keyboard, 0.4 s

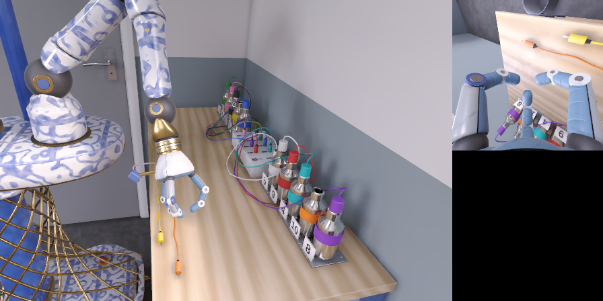R -70 451 520, 29 82 -49, 23 44 87, 27, tips 0 -22 133, 19 11 132, -19 10 132. Base. Camera 559, 3 47 88, 100 -6 0

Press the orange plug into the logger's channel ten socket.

> a13 f51 s24 k9 q10 j15
